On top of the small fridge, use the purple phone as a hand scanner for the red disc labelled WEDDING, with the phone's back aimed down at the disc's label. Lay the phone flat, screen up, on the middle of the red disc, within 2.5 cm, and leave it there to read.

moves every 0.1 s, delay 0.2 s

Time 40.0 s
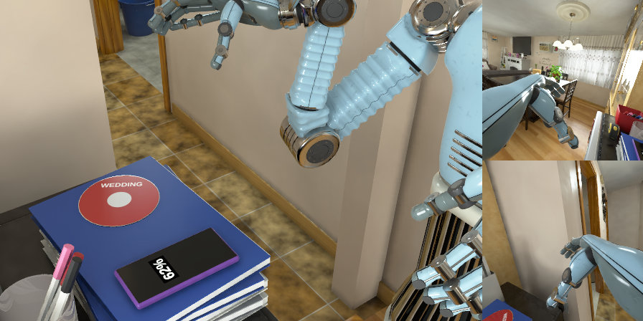C536 R475598471441562448423477559108t516523626i525655627m507655627r489656622l472656603e530653483 L542597352424565505522520595108t516477626i525345627m507345627r489344622l472344603e641594339

hold
L499500501499501500500
L496500502497504499500
L490500505493508498500
L485500508489513497500
L480501510486517495500
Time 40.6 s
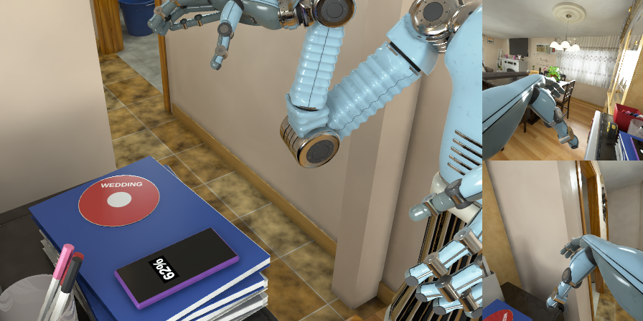C536 R475598470441562448423477559108t516523626i525655627m507655627r489656622l472656603e530653483 L541597352425566506527523594108t516477626i525345627m507345627r489344622l472344603e641594339

L477502511484520494500
L475502513483522495500
L475503513482522495500
L475503513482522495500e500496501
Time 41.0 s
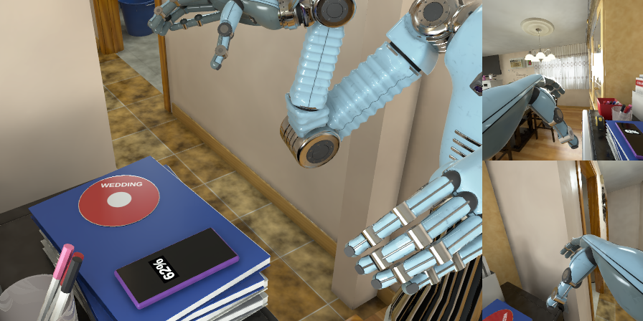C536 R475598470441562448423477559108t516523626i525655627m507655627r489656622l472656603e530653483 L531598357433573510553539576108t516477626i525345627m506345627r489344622l472344603e643594339

L475503513482522495500e496493501
L475504514482521495500
L475504514483522495500
L475506514483522494500
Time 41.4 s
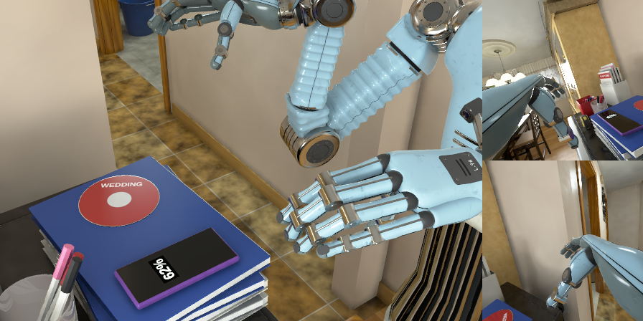C536 R475598470441562448423477559108t516523626i525655627m507655627r489656622l472656603e530653483 L520600363443582509577549541108t516477626i525345627m506345627r489344622l472344603e643593339

L475506514482522494500
L475507515482522495500
L475507515483522495500
L479506513485519495500
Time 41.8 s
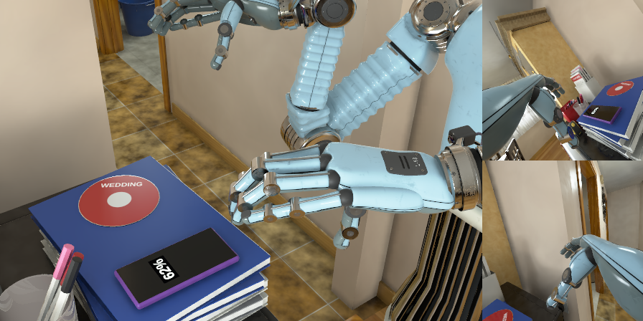C536 R475598470441562448423477560108t516523626i525655627m507655627r489656622l472656603e531653483 L510604369453588503588547499108t516477626i525345627m506345627r489344622l472344603e636587339

L483503508487514497500
L485503506489512498500e479496505
L485504506489513497500e477519500
L482508509486516495500e469530501
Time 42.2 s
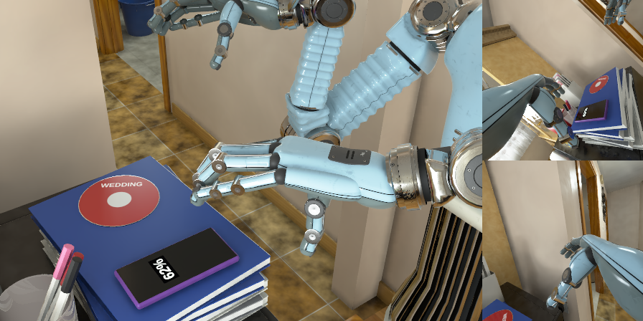C536 R475598471441562448423477560108t516523626i525655627m507655627r489656622l472656603e531653483 L501607374459591495586537466108t516477626i525345627m506345627r489344622l472344603e625573343

L479510512484520495500e460525507
L478512514483521495500
L479512514483520495500
L483510511485517496500
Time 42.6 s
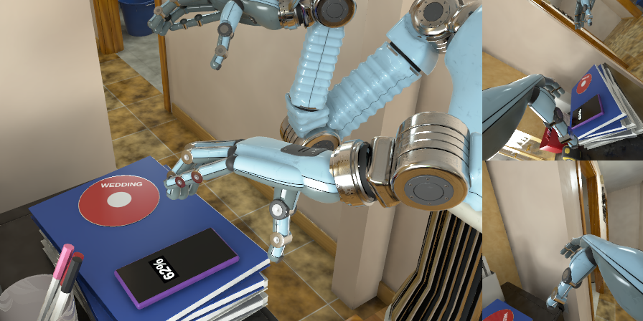C536 R475598470441562448423477559108t516523626i525655627m507655627r489656622l472656603e530653483 L493611377464592486575520437108t516477626i525345627m506345627r489344622l472344603e611583345

L487508508489513497500
L492505505492508498500
R501499500 L496503503495505500500
L499501501498502500500
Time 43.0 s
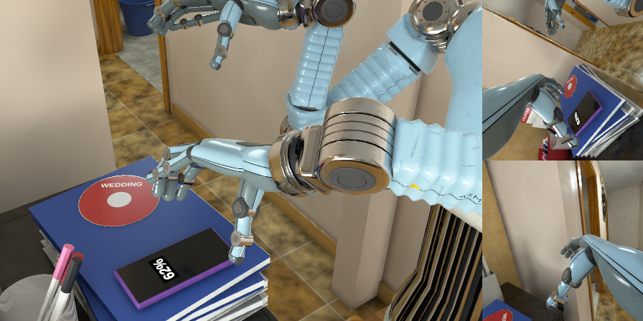C536 R475598471441562448423477560108t516523626i525655627m507655627r489656622l472656603e531653483 L486615382465591476558501419108t516477626i525345627m506345627r489344622l472344603e594586353

hold
hold
L499500500
L496504499
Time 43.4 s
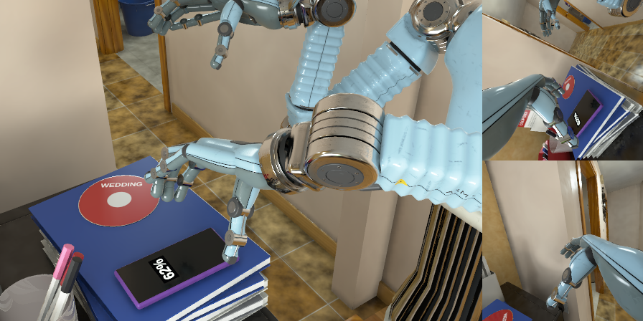C536 R475598470441562448423477559108t516523626i525655627m507655627r489656622l472656603e530653483 L485616382464590475555499417108t516477626i525345627m506345627r489344622l472344603e591586355

L492509498
L487516495
L485522494
L488524495
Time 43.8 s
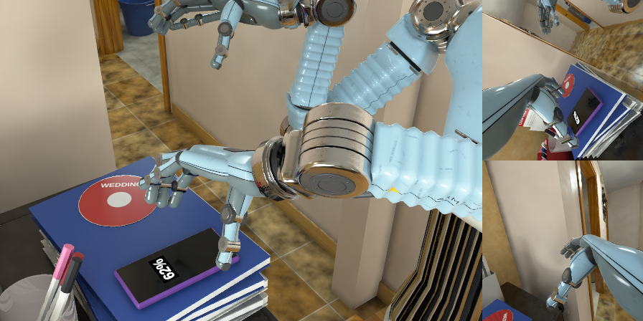C536 R475598471441562448423477559108t516523626i525655627m507655627r489656622l472656603e530653483 L482619381464590475556499417108t516477626i525345627m506345627r489344622l472344603e590587356

L494522496500499501500
L499517497
L501512497
L501509498e503501498
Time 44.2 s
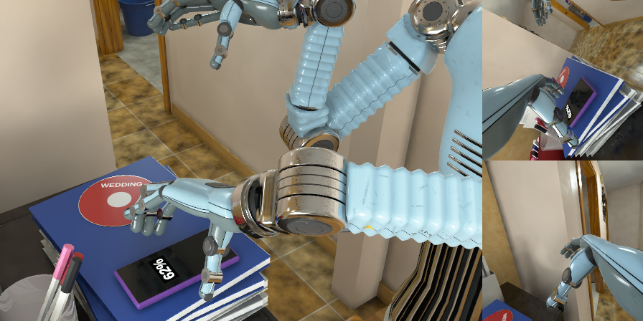C536 R475598471441562448423477559108t516523626i525655627m507655627r489656622l472656603e530653483 L478629379464590475556499417108t516477626i525345627m506345627r489344622l472344603e585593359

Re500500500 L501507499e501500499
L501504498
L501502499
hold
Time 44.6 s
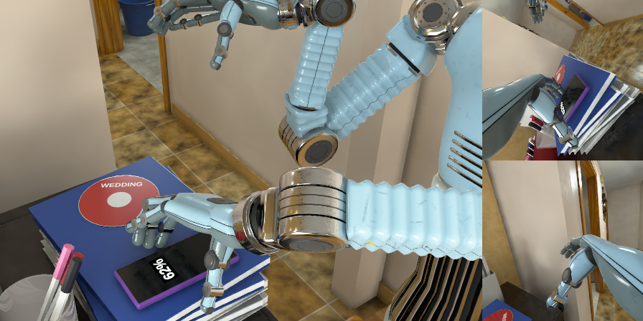C536 R475598471441562448423477559108t516523626i525655627m507655627r489656622l472656603e530653483 L478632378464590475556499417108t516477626i525345627m506345627r489344622l472344603e586595359

hold
hold
hold
L500500500t500495500i501506500m500505500r500505500l500503502
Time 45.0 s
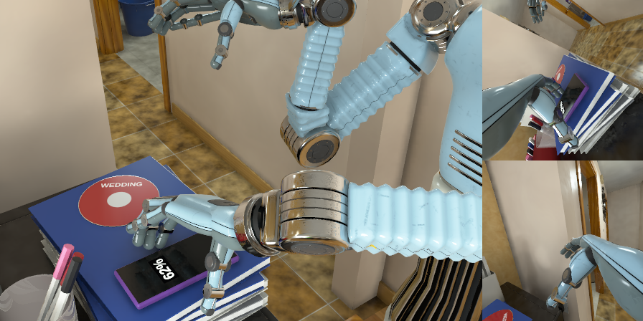C536 R475598471441562448423477559108t516523626i525655627m507655627r489656622l472656603e530653483 L478633378464590475556500417108t516477626i524344627m506345627r489344622l472344603e586596358

R500500500 L499499500
Lt500495500m500505500r500505500l500503502
L499500499t500496501i500506500m500505500r500505500l500506501
L500500499t500496502i500506501m500505500r500505500l500506501
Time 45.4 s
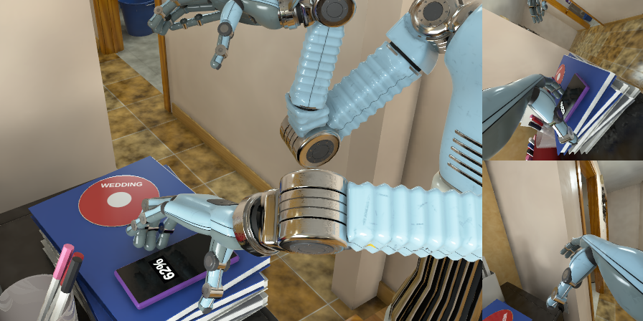C536 R475598471441562448423477559108t516523626i525655627m507655627r489656622l472656603e530653483 L478633378464590475556500417107t516473626i525349627m506349627r489349622l472347605e586596359

Lt500496500i500501501m500505500r500505500l500505500
Lt500494499m500505500r500505500l500504499
Lm500505500r500505500l500504500
Lm500505500r500505500l500505500
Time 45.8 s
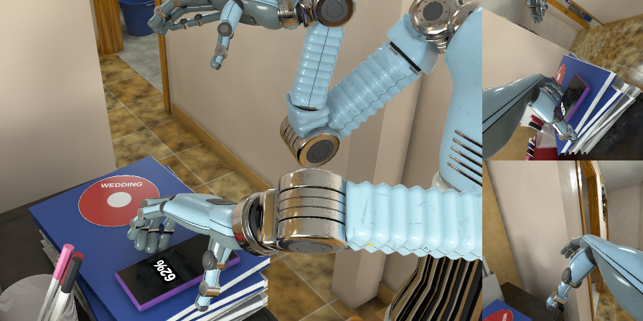C536 R475598471441562448423477559108t516523626i525655627m507655627r489656622l472656603e531653483 L478633378464590475556500417098t516468627i525351627m506355627r489355622l472354607e586596359

Lm500505500r500505500l500505500
Lt500497499m500500501r500505500l500504500
Lt500497500m500498500r500505500l500504500
Lt500495501m500498500r500505500l500504500
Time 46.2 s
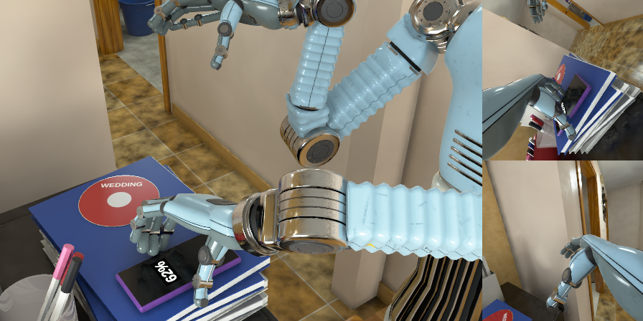C536 R475598471441562448423477559108t516523626i525655627m507655627r489656622l472656603e531653483 L478632378464590475556500417092t516464627i525351627m506361627r489361622l473361607e586596359

Lr500505500l500504500
Lt500495500r500505500l500504500
Lt500496500r500505500l500504500
Lt500496500r500505500l500504500
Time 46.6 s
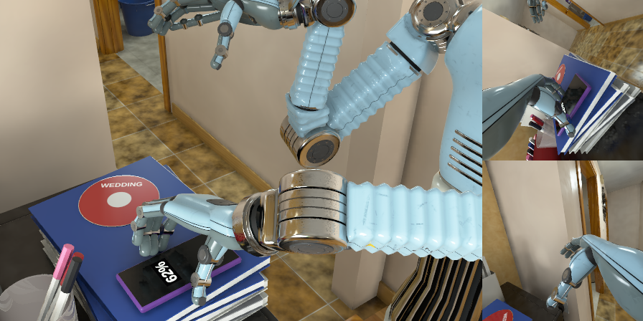C536 R475598470441562448423477559108t516523626i525655627m507655627r489656622l472656603e531653483 L478633378464590475556500417088t516459628i525350627m506359627r489368622l473367607e586596359

Lt500495500r500505500l500504500
Lt500495500r500505500l500504500
Lt500495500r500505500l500504500
Lt499495500r500505500l500504500
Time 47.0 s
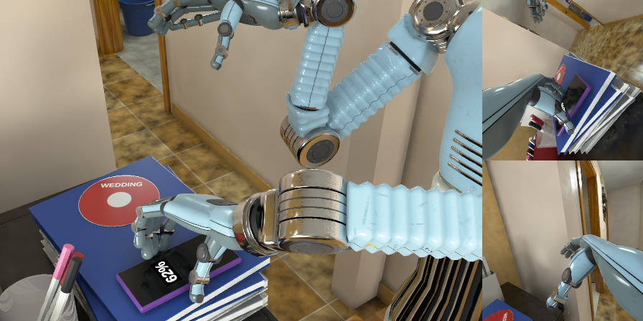C536 R475598470441562448423477559108t516523626i525655627m507655627r489656622l472656603e531653483 L478633378464590475556500417082t517453628i525350627m506359627r489374622l473372607e586596359

Lt499495500r500505500l500504500
L500501500500500500500t500495500r500505500l500504500
L500502500501500501500t500495500r500505500l500504500
L500502499502500501500t500496500r500505500l500504500
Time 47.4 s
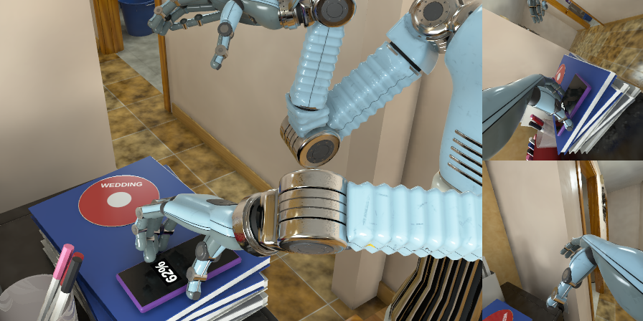C536 R475598470441562448423477559108t516523626i525655627m507655627r489656622l472656603e531653483 L478633378464590475556500417076t516447628i525351627m506359627r489380622l472377607e586596359

L501502499502500501500t500496500r500505500l500504500
L501502500502500501500t500496499r500505500l500505500
L500502500502500501500r500505500l500505500
L500502500t500501500r500488502l500494502
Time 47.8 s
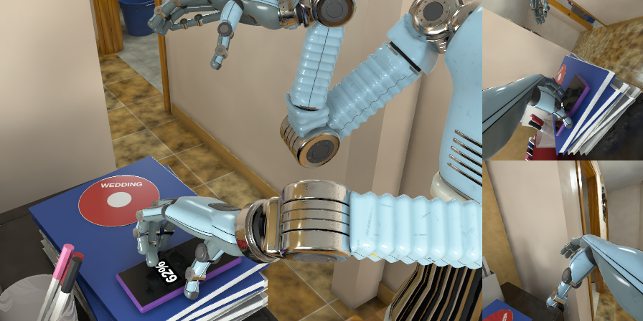C536 R475598471441562448423477559108t516523626i525655627m507655627r489656622l472656603e531653483 L478633378462590478556503417071t516442628i525350627m506358627r489387622l472382606e587597358

L500502500501500501500t500494500i500507502m500504500r500471500l500472500
Lt501485499i499514503m500508501
L500501500t501478497i499518504m500510501
hold
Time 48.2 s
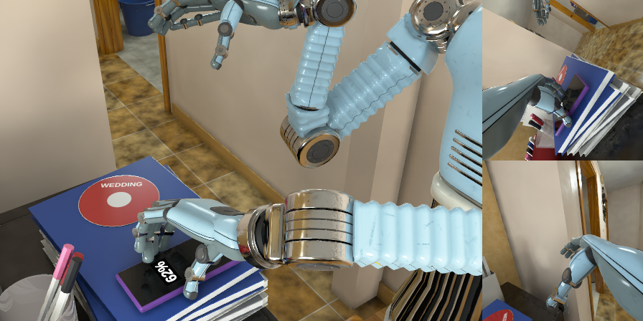C536 R475598471441562448423477559108t516523626i525655627m507655627r489656622l472656603e530653483 L478633378461590480556506418067t516439627i525353628m506359627r489368624l472366609e587599358

Lt502475495i499522502m500517500r500506500l500506499
hold
Li499522501
hold
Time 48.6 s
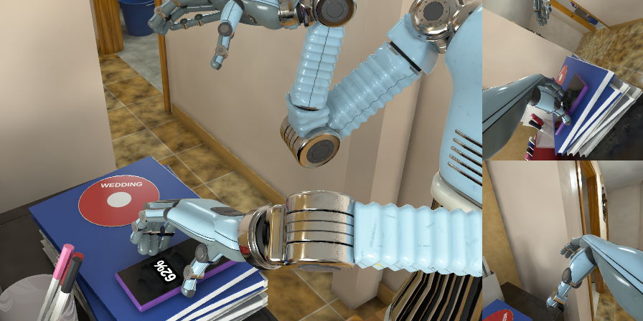C536 R475598470441562448423477559108t516523626i525655627m507655627r489656622l472656603e531653483 L478633378460590480556507418063t515436627i524354628m506359627r489364622l472361606e587599358

L500498500
L500494502
L497487507
L494482512500499500500
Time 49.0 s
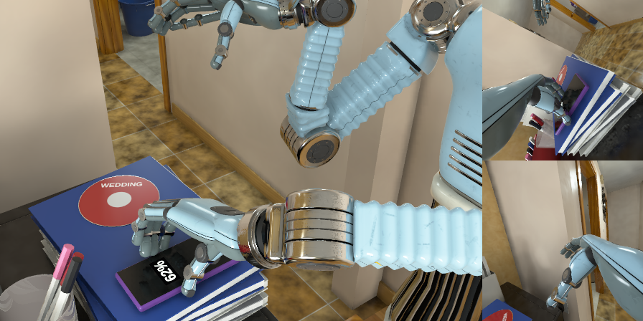C536 R475598470441562448423477559108t516523626i525655627m507655627r489656622l472656603e531653483 L478633378461590480556506418063t515436627i525354627m506359627r489367622l472364606e587599358

L488481520500497500500
L483483527500496500500
L480487531500495500500
Re500500499 L479491532500495500500e484487519
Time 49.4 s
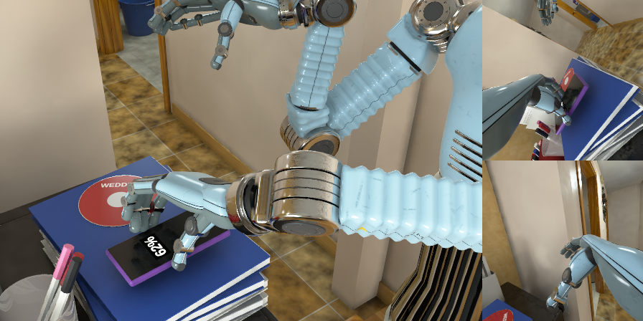C536 R475598470441562448423477559108t516523626i525655627m507655627r489656622l472656603e530653483 L474626384462590479559506419063t515436627i525354627m507359627r489367622l472364606e584595360

L479494532500495501500e483487521
L479497532500495501500
L478500532500495501500
L478503532500495501500
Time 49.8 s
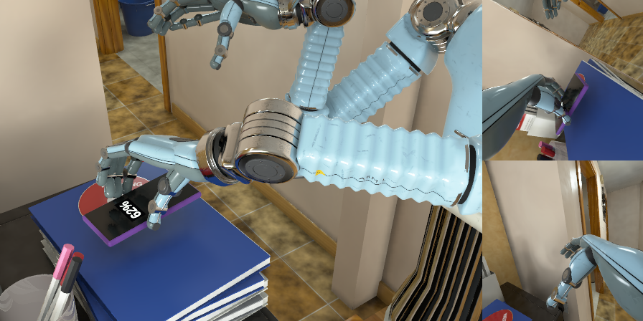C536 R475598471441562448423477560108t516523626i525655627m507655627r489656622l472656603e531653483 L464623398464590476565505424063t515436627i525354627m507359627r489367622l472364606e577589369

L481506528500495501500
L485508522500496501500
L491509513500497501500
L496508506
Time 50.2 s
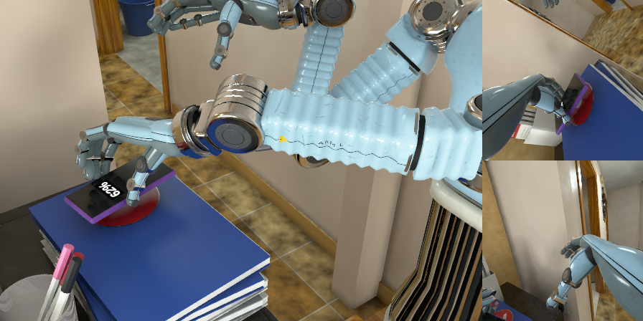C536 R475598471441562448423477560108t516523626i525655627m507655627r489656622l472656603e531653483 L455626411466590473570506429063t515436627i525354627m507359627r489367622l472364606e569589381

hold
L501500500500500500500
L501499500
hold
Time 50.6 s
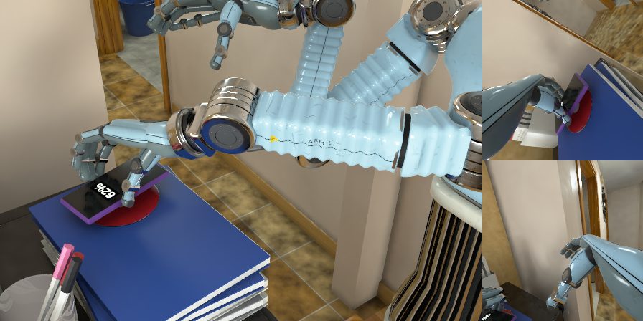C536 R475598470441562448423477559108t516523626i525655627m507655627r489656622l472656603e531653483 L453629414466590472572506431063t515436627i525354627m507359627r489367622l472364606e567590386

hold
L500502500
L501505500
L501506500
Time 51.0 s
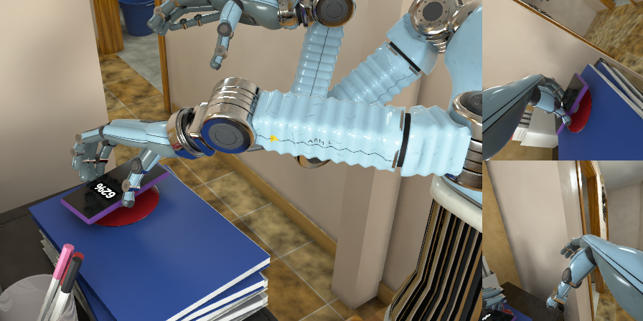C536 R475598470441562448423477559108t516523626i525655627m507655627r489656622l472656603e531653483 L453629414466590472572506431063t515436627i525354627m507359627r489367622l472364606e567590386

L501506499t504476495i499522502m499517499
L501506500
L501504500
L500502501
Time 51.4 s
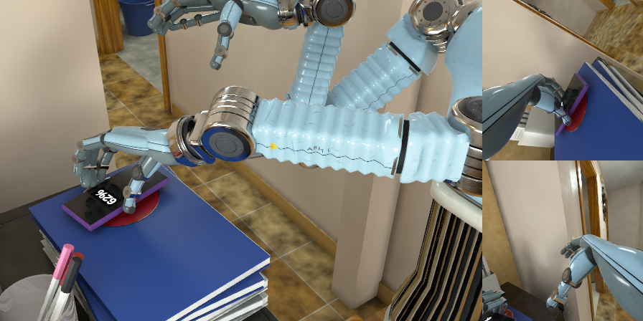C536 R475598471441562448423477559108t516523626i525655627m507655627r489656622l472656603e531653483 L453632414466590472572506431063t516437627i525355627m506359627r489367622l472364606e567592385

L500501500t502481497i499516502m500512500
Lt500494499i500505501m500504500
L501500500t500501500i500499500m500499500r500499500l500499500
Lt500503500i500497500m500496500r500496500l500496500
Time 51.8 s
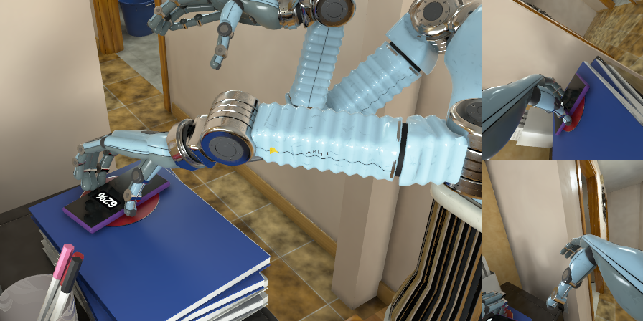C536 R475598471441562448423477559108t516523626i525655627m507655627r489656622l472656603e531653483 L453633414466590472572506431064t516438627i524355627m506360627r489367622l472364606e566593386

L500499500t500505501i500495500m500495500r500494500l500494500
Lt500529500i500491500m500485500r500484500l500486500
Lt500537499m500488500r500481500l500484497
Lt501532498i500497500l501492498
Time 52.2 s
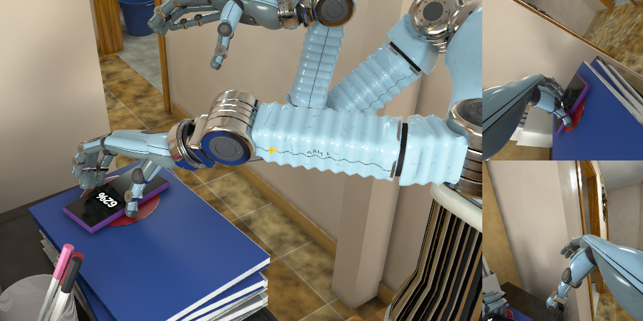C536 R475598471441562448423477559108t516523626i525655627m507655627r489656622l472656603e531653483 L453633414466590472572506431073t516442628i525350627m506355627r489362623l472358606e566593386

Lt501519497l501500501
L500499501t500507498l500499500
L499498502t499502499
L499495501t499499500
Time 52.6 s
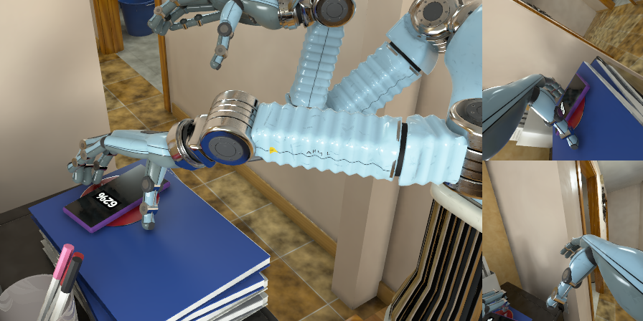C536 R475598471441562448423477559108t516523626i525655627m507655627r489656622l472656603e531653483 L453633414466590472572506431108t517479626i525345627m506344627r489344623l473346604e566593386

L501490501t500500499
L503484503t500499500
L506478504e505482495
L509473507
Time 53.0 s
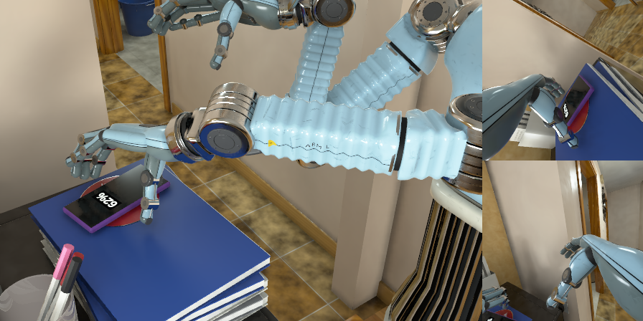C536 R475598471441562448423477559108t516523626i525655627m507655627r489656622l472656603e531653483 L453630415466590472572506431108t516476627i525345627m506344627r489344623l472346604e566592387

L513472510
L517473512t500501500
L520475513
L521477514
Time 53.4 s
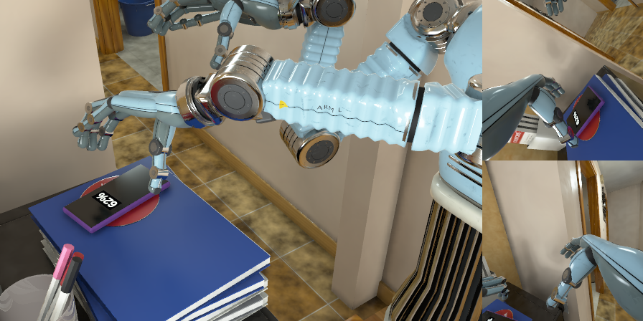C536 R475598471441562448423477559108t516523626i525655627m507655627r489656622l472656603e530653483 L457618418466590472572506431108t516476626i525345627m506344627r489344623l472346604e569583384

L519481513e511476494
L513488510
L508493506
hold
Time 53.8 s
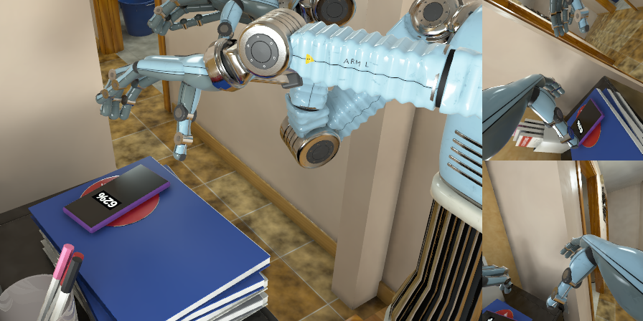C536 R475598471441562448423477559108t516523626i525655627m507655627r489656622l472656603e530653483 L465609424466590472572506431108t516477626i525345627m506344627r489344623l472346604e574572379

hold
hold
hold
hold
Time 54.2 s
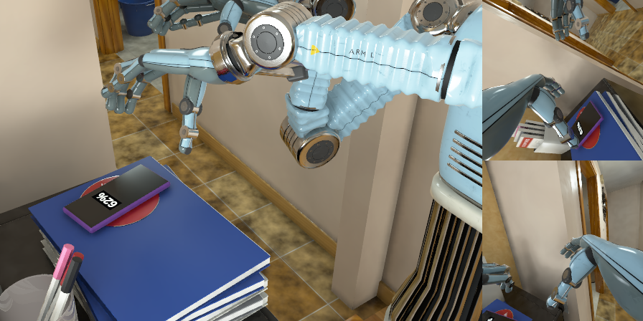C536 R475598470441562448423477559108t516523626i525655627m507655627r489656622l472656603e530653483 L467608425466590472572506431108t516477626i525345627m506344627r489344623l472346604e575570379

hold
hold
hold
hold
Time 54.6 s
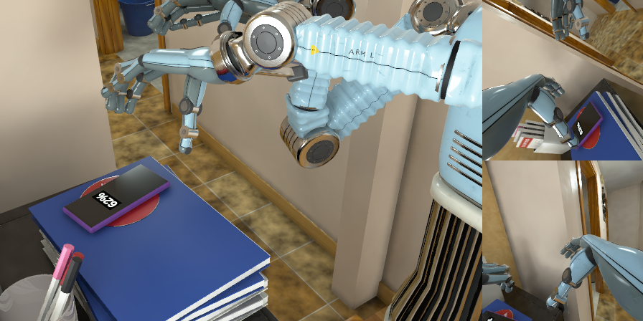C536 R475598471441562448423477559108t516523626i525655627m507655627r489656622l472656603e530653483 L467608425466590472572506431108t516477626i525345627m506344627r489344623l472346604e575570379

hold
hold
hold
hold
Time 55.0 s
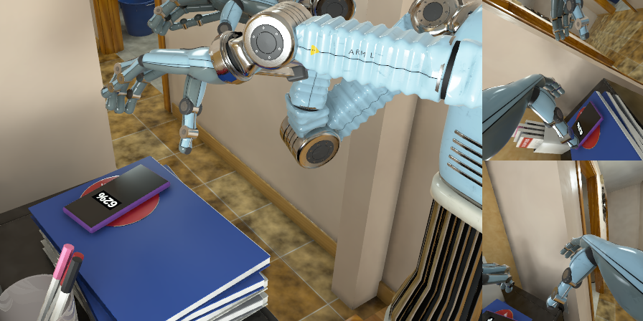C536 R475598471441562448423477559108t516523626i525655627m507655627r489656622l472656603e530653483 L467608425466590472572506431108t516477626i525345627m506344627r489344623l472346604e575570379

hold
hold
hold
hold
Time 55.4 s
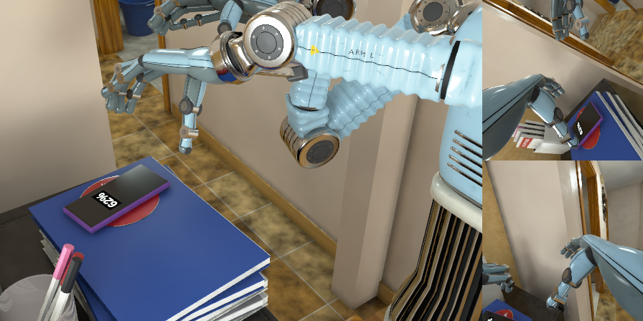C536 R475598471441562448423477559108t516523626i525655627m507655627r489656622l472656603e530653483 L467608425466590472572506431108t516477626i525345627m506344627r489344623l472346604e575570379

hold
hold
hold
hold
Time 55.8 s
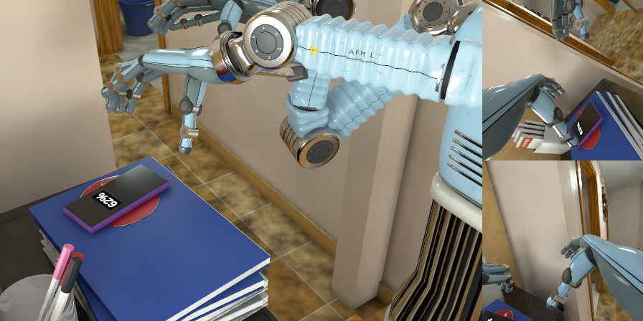C536 R475598471441562448423477559108t516523626i525655627m507655627r489656622l472656603e530653483 L467608425466590472572506431108t516477626i525345627m506344627r489344623l472346604e575570379

done
